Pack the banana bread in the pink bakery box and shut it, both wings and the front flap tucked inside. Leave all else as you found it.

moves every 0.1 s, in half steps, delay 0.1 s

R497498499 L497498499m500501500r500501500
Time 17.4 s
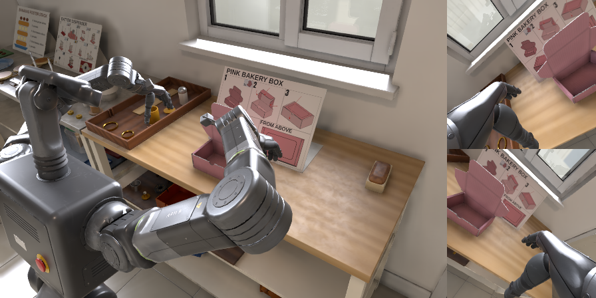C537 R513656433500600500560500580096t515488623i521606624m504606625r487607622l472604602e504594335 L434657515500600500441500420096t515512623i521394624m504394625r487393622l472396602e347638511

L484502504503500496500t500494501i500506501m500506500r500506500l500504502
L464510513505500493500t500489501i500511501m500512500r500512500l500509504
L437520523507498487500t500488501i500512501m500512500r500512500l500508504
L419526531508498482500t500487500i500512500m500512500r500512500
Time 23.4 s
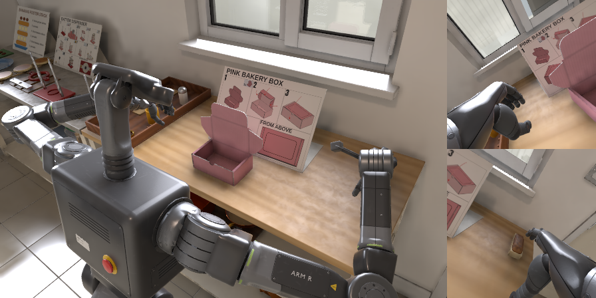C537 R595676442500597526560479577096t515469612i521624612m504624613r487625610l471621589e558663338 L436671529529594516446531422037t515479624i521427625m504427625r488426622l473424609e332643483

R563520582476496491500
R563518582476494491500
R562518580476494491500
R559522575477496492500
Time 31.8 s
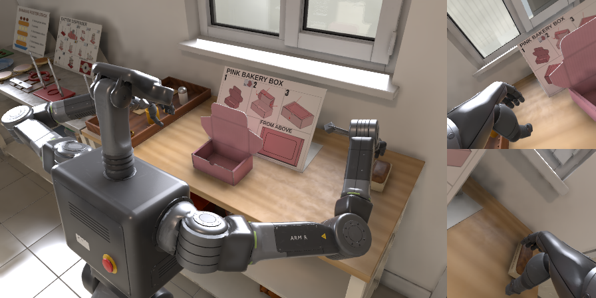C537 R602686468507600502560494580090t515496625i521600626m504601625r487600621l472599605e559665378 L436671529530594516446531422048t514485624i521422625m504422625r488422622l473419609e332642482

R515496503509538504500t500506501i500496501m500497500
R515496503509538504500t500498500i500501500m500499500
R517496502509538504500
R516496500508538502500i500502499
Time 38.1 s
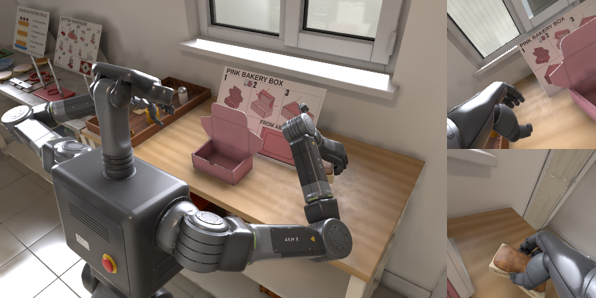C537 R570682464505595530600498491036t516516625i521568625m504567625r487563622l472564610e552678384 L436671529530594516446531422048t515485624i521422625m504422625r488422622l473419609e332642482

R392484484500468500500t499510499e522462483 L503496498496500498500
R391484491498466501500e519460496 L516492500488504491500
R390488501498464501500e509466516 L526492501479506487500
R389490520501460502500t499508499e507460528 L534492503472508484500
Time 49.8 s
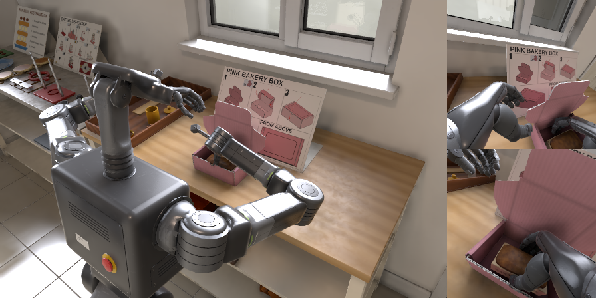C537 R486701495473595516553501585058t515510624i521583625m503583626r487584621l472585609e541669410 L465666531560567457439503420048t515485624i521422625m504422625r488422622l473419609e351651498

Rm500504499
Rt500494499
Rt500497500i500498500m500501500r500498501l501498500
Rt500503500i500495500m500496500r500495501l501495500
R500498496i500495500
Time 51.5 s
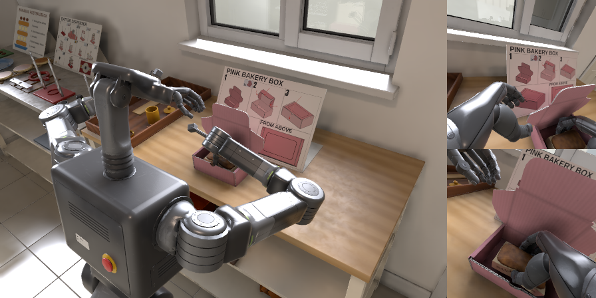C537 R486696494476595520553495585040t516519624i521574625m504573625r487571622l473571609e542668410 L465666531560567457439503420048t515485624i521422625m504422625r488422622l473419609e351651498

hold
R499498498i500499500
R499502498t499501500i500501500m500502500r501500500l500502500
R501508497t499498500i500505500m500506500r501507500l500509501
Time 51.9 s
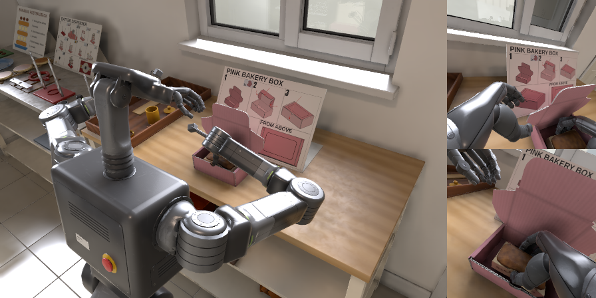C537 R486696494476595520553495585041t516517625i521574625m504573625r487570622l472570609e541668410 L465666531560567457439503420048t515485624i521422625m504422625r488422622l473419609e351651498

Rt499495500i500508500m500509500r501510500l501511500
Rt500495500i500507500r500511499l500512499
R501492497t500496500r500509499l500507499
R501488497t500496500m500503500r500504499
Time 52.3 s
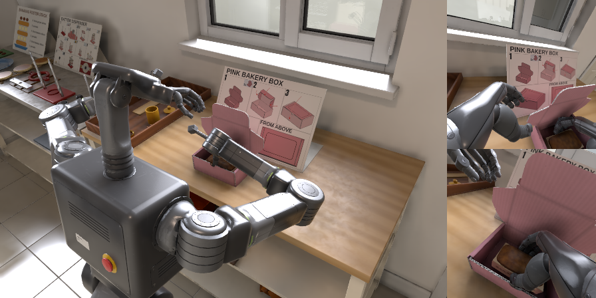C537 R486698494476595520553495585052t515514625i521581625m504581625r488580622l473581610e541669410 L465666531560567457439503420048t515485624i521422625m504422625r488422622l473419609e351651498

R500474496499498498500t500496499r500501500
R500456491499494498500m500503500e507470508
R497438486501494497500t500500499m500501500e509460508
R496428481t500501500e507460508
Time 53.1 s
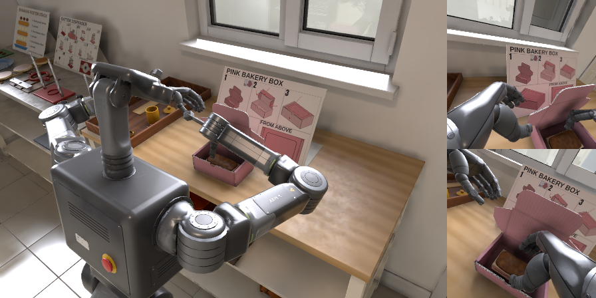C537 R485683491477595520550494586057t515511624i521583625m504583625r488584622l472585609e543660412 L465666531560567457439503420048t515485624i521422625m504422625r488422622l473419609e351651498

R501498497
hold
hold
R500498496
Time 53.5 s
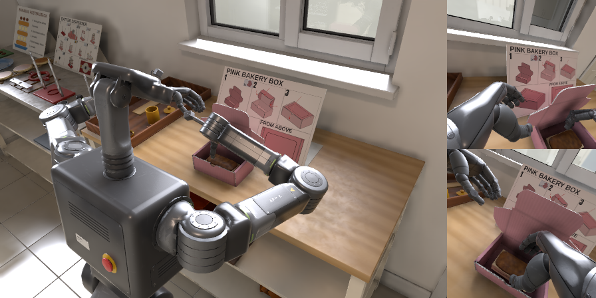C537 R485683491477595519550494586057t515511624i521583625m504583625r488584622l472585609e543660412 L465666531560567457439503420048t515485624i521422625m504422625r488422622l473419609e351651498

hold
hold
R521494484503502501500t500502500i500498500m500498500r500498500l500498500 L518500483499500498500t500498500i500502500m500502500r500502500
R545492465507504500500t500506500i500495500m500495500r500493500l500495500 L536502470497498499500t500495500i500505500m500505500r500505500l500504500
R570490449510508501500r500495500l500495500 L554504458i500505500r500505500
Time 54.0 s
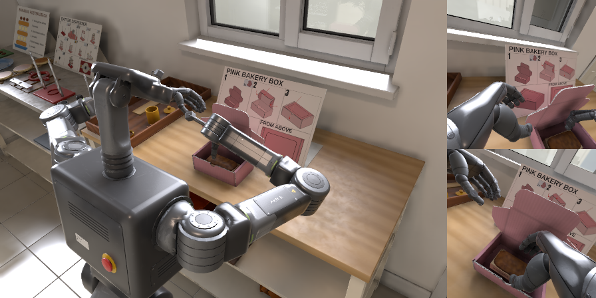C537 R488682489477595521551494586055t515511624i521582625m504582625r488583622l473584609e544660410 L467667529561566456440502420046t515484624i521423625m504423625r488422622l473419609e352651498

R583488439512508500500t500505500i500495500m500495500r500495500l500495500e552504410 L562504451497498499500t500495500i500505500m500505500r500505500
R588488436513508499500t500504500i500495500m500495500r500495500l500495500e553500396 L564508450496498500500t500496500i500505500m500505500r500505500l500504500
R589486438513510499500t500504500m500495500e546500391 L560506452496498500500t500496500i500505500m500505500r500505500l500504500
R593486449514512501500t500501500i500499500m501500500e535502392 L551504460497498499500t500496500i500505500m500505500r500505500l500504500
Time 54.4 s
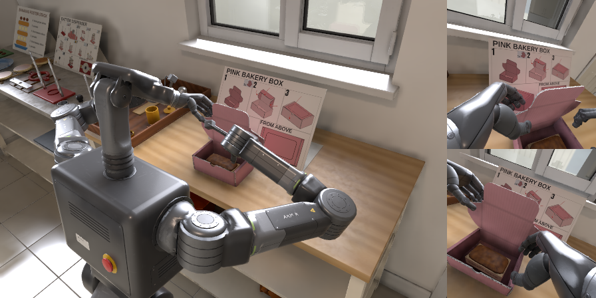C537 R505680478479593531556486582042t515518624i521575625m504575625r488575622l472577609e555662392 L479668520561565455441500419034t515479624i521430625m504429625r488429622l473425609e359653502

R598484470517512502500t501511499i500494499m500498500e526500400 L538502469497498499500t500496500i500505500m500505500r500505500l500504500
R596482503519514501500t500500501i500499500m500499500 L520502482t500496500i500505500m500505500r500505500l500504500
R591480534521516500500t500508499i500495499m500496499 Lt500496500i500505500m500505500r500505500l500505500
R577482558521514500500t499496500i500502500m500500501 Lt500496500i500506500m500505500r500505500l500505500
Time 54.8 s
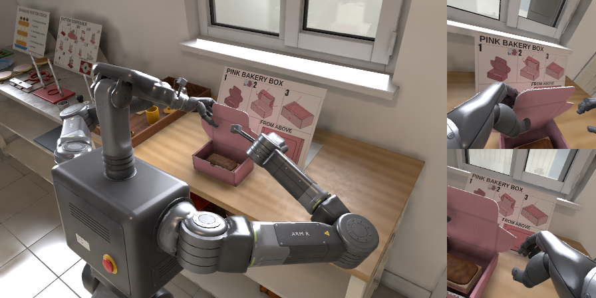C537 R525677475482588544564477573034t516523624i521571625m504573625r488574622l472576609e561662372 L486669514562565455442499419023t515474624i521436626m504436625r488435622l472430610e365654504

R565486566518514499500m500501500 Lt500496500i500506500m500505500r500505500l500505500
R539494561512508500500e492506534 Lt500496500i500506500m500505500r500505500l500506500
R513500550 Lt500496500i500506500m500505500r500505500l500506500
R501500530 Lt500495500i500506500m500505500r500505500l500506500
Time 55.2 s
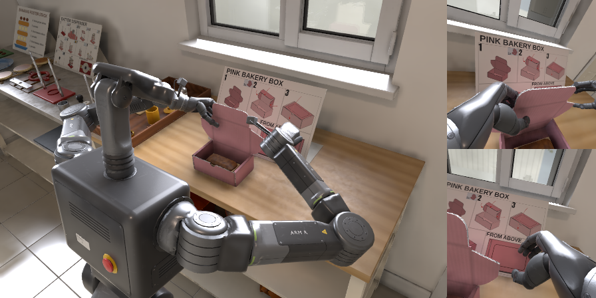C537 R537675488485583554569470566037t515521624i521573625m504573625r488574622l472576609e559664375 L486670515562565455442499419012t515469624i521443626m504442625r488442622l472437610e365654504

Lt500495500i500506500m500505500r500505500l500506500
Lt500495500m500505500r500505500l500506500
R498498497 Lt500495500m500504500l500506500
L501502497t500495500
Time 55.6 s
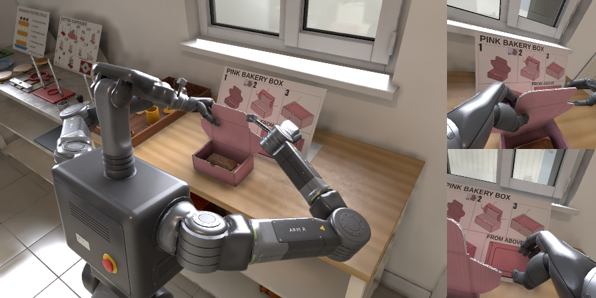C537 R537675491485583554569469566038t515520624i521573625m504574625r488574622l472576609e559664379 L486669515562565455442499419001t515464625i521448626m504448626r488448622l472444610e365654504

L501508497502500499500t501490496i499508497m500502498r500505500l500506500
L500512496t502479491i499514494m500505496
L498514497t503471486i498518492m501508496r501505498
L498512497500500500500m501507497r501507497l501502499
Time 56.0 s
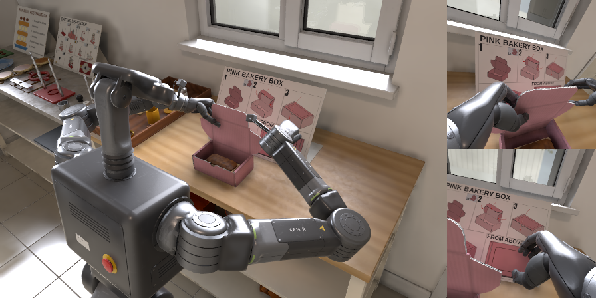C537 R536675491485583554569469566038t515520624i521573625m504574625r488574622l472576609e559664379 L486670515562564455442500419000t516463624i522450625m504449624r487450623l472450610e365655504

hold
Lm500505497r501506497
L501512497t501472487
hold
hold
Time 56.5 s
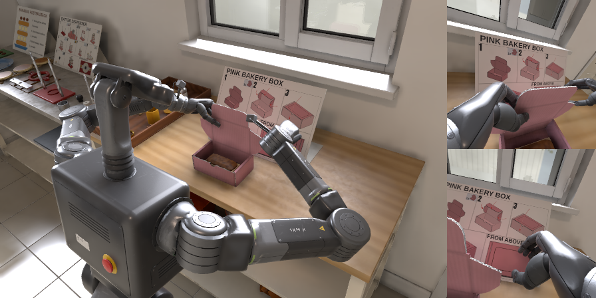C537 R536675491485583554569469566038t515520624i521573625m504574625r488574622l472576609e559664379 L486670515563564455441501419000t517462624i522450625m505450624r487451622l472451609e364655504

hold
R500496500
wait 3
R484498504502500499500 L500514496
R468498512503500498500 L500516496
R464498509
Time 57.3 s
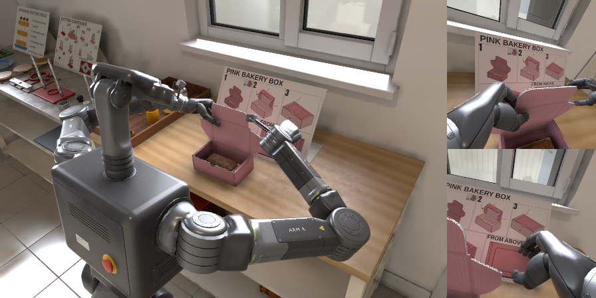C537 R535675491485583554569469566038t515520624i521573625m504574625r488574622l472576609e558665380 L486670515563564455441501419000t517462624i522450625m505450624r487451622l472451609e364655504

R469498499
R471498486 Lt500473487m500504498r501507497
R468498479t502499501
R460500474497498502500
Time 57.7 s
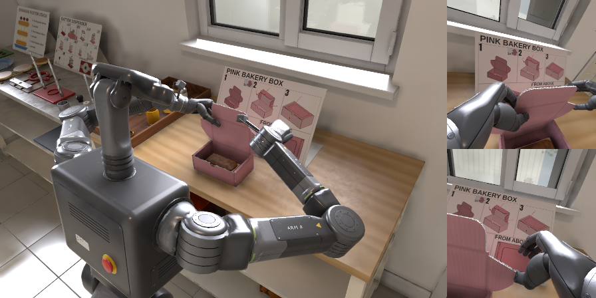C537 R529675491486582555569468565037t512522624i521573625m504574625r488574622l472576609e557666383 L486670515563564455441501419000t517462624i522450625m505450624r487451622l472451609e364655504

R454500476494496506500t505498501e500494504
R450500489490490515500t505498501 Lr502508496
R450498505488486523500t505498500
R458492515486484529500t504498500
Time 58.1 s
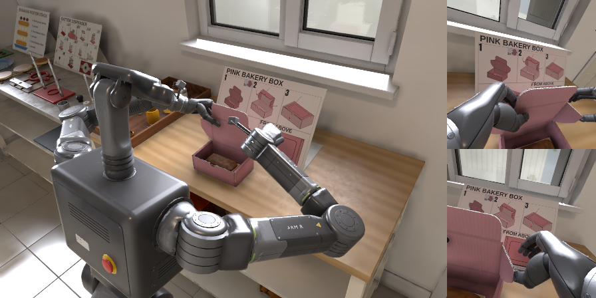C537 R520675487480583551568474569037t514521624i521573625m504574625r488574622l472576609e557666383 L486670515563564455441502419000t517462624i522451625m504450624r487451622l472451609e364655504

R467490519487482530500
R475490517487482530500
R481490515490484527500 Lt499473487
R489492509496490516500
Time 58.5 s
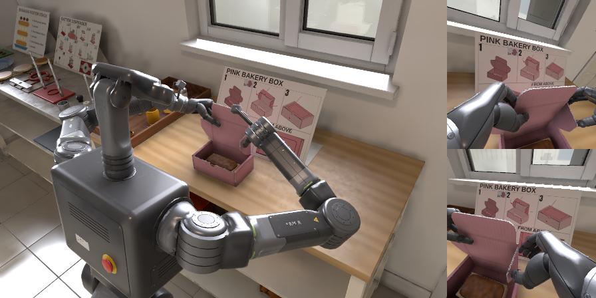C537 R512674490457581539562495579038t515520624i521573625m504574625r488574622l472576609e556665388 L486670515563564455441502419000t517462624i522450625m504450624r487451622l472451609e364655504

hold
Lm500503499r503509495
hold
Rt501503500i500499500m500498500r500497500l500497500
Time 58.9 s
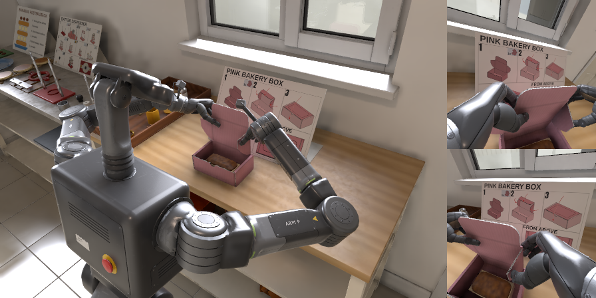C537 R510673492450579535558501581039t516519624i521573625m504574625r488574622l472576609e555665389 L486670515563564455441502419000t516462624i522450625m504450624r487451622l472451609e364655504

R500498500504500507500t499505500i500496500m500496500r500495500l500495500 Lt498473488r501507496
R499500503508500514500m500496500r500495500l500495500
R499502505513502518500t500505500i500496500m500496500r500495500l500495500
R498502508513502518500t501505500i500496500m500496500r500495500l500495500
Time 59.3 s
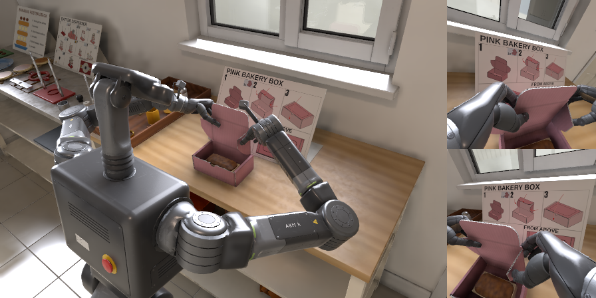C537 R510673492445574538558501581033t514521624i521570625m504570625r488569622l472571609e555666388 L486670515563564455441502419000t516462624i522450625m504450625r488451622l472451609e364655504

R494502510514500520500t501506500m500496500r500495500l500495500
R493502511514500520500i500496500m500496500r500495500l500495500
R493502511515502519500t501502499i500496500m500496500r500495500l500495500
R491502512515500519500m500495500r500499500l500495500
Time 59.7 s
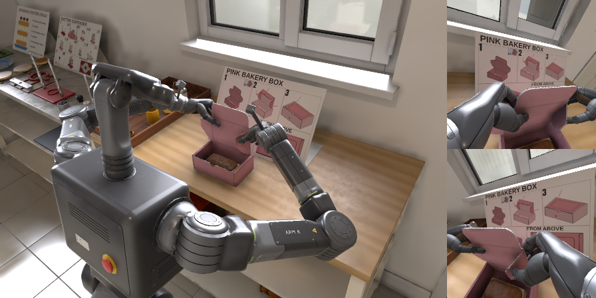C537 R509673495436562545558501581026t514524625i521565625m504565625r488563622l472565609e554672385 L486670515563564455441501419000t516462624i522450625m504450625r487451622l472451609e364655504

R492502509514500520500i500496500m500495500l500495500e491526489
R497502506514500520500t501500500i500496500m500495500r500501500l500495500e492524486
R499502503512502516500m500501500r500501500l500495500
R499502503510502513500i500496500m500501500l500495500
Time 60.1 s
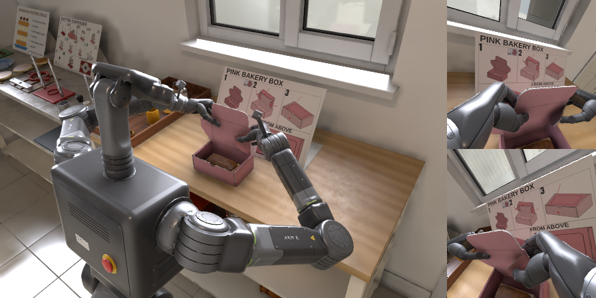C537 R508674497428547551558501581022t514524624i521561625m504560625r488563622l472558609e552678383 L486670515563564455441501419000t516462624i522450625m504450625r487451622l472451609e364655504

R498500501508500509500i500496500l501495500
R500500500t502506499i500499499m500498499r500499500l501501500 Lt498473487r502508495
R497500499502500503500t502509499i500499499
Rt502510498i500498499m500497499l500502500
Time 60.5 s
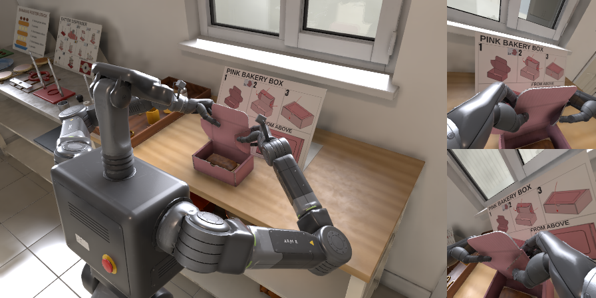C537 R508674497426541553558501581020t514524624i521559625m504561625r488563622l472556609e551681381 L486670515563564455441501419000t516462624i522450625m504450625r488451621l472451609e364655504

Rt501507499r500499499l500499500 Lt497473488i497517492r501507496
R500498500t500506499i500496499m500498500r500498499
Rt500506499i500495499m500498500l501497499
Rt500507499i500494499m500497500r500499500
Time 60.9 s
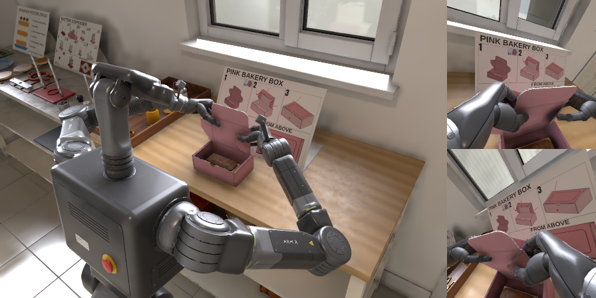C537 R507674497426541553558501581014t515529624i521558625m504559625r488561621l472557609e551682381 L486670515563563455441501419000t516462624i521450625m504450625r488451621l472451609e364655504

Rt500508498i500494498m500497499
Rt500509498i500493498m500496499
Rt500509498i500493498m500496499
Rt500509498i499492498m500496499
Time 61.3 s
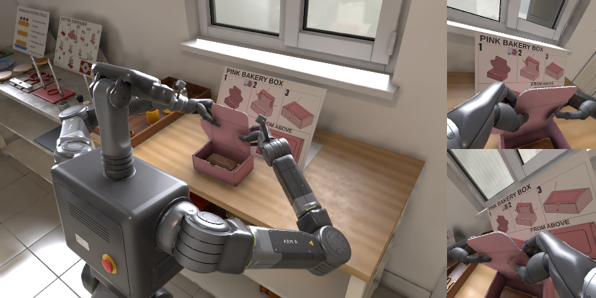C537 R508674497426541553558501581007t515534623i521556625m504556624r488560621l472555609e551682381 L486670515563563455441501419000t516463624i521451625m504450625r488451621l472451609e364655504

Rt501509497i499491497m500495498r500499500l500498500 L499516498
Rt501509497i499490496m500494498
Rt501510497i499490496m501494498
Rt501511497i499489496m501494498r500499500l501497499
Rt501512496i499488496m501493497
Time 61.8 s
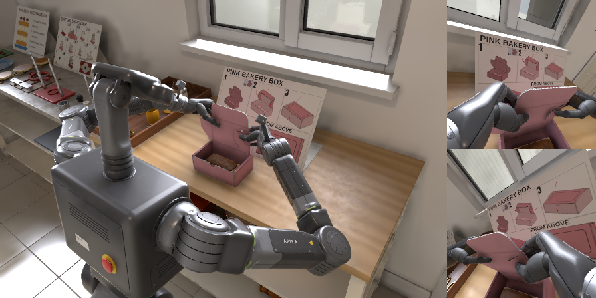C537 R508674498426540553559501581002t515537623i520554625m504555625r488560621l472554609e551682381 L486670514563563455441501419000t516463624i521451625m504450624r488451621l472451609e364655504

Rt501514495i500487495m500492497r500499500
Rt501515495i500486495r500498500 Lt498476490i499514494m500502500r501505497l500501500
R496502498t501516494i500486494m500491496 L499512498t498488496i499506498m500501500r500502499
R496506498t501518494i499486494 L501508497t500501500i501500500m500500499r499500500l500499500
R496512498t501519493r500498499 L500502496t500501500i503499500m500499499r500499500l500498500
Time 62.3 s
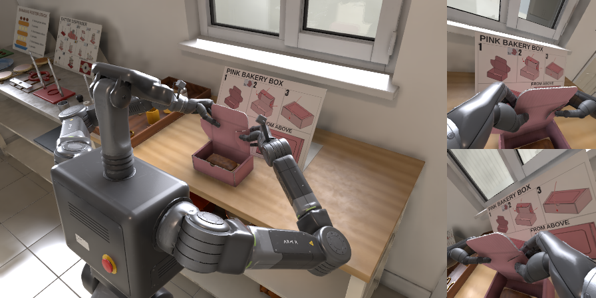C537 R508674497426540553559501581001t515536623i522553625m503553625r488557621l472552608e551682381 L486670514563564455441501419000t516463624i518451625m504450625r488450621l472451610e364655504

R496516498t501520492i497486494l500499500 L500496496t500501500i501498501m500498500r500498500l500499500
Rt501522491i497486493m501492496 L487490505501498502500t500501499i501497500m500497500r500497500l500497500
R497516499t500523490i498485493m501491495r500499500 L469488518505498501500t500503499i500496500m500496500r500496500l500496500
R497516499 L449488532508496502500t500509500i500487500m500489501r500490500l499485500
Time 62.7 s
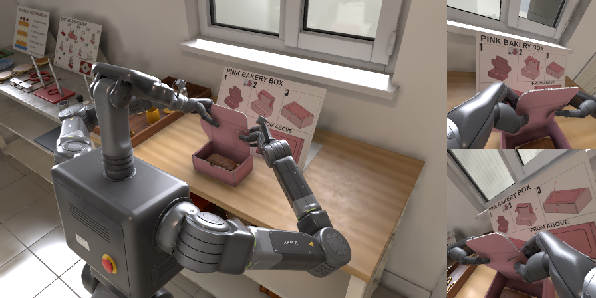C537 R508674497425540554558500581001t515536623i521552625m503553625r488556620l473552608e551682380 L484670515562565456442500419003t516466624i521448626m504447624r488448621l473448609e364654504

L438490537508494502500t499513501i500483500m500489500r500485500l499484500
L433494543515492505500t499513501m500487500r500482500l500485500
L435500547520490507500t499508500i500489500m500488500l500491500
L448506546526486508500t500502500i500494500m500491501l501492500
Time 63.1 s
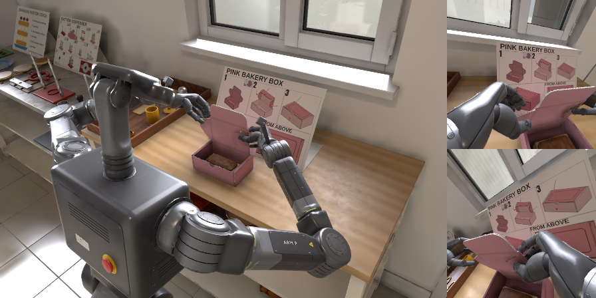C537 R508675497425540553558501581001t518535624i528550624m503552624r488555620l473551608e551682380 L471669524562570465446506416031t515479625i521432625m504434624r488430621l472431610e355652500

Rt497525490i492486493r500499500l501499500 L467510544529484511500
L488514539531484510500e497494499
L508516534533484509500
L521518525532486507500
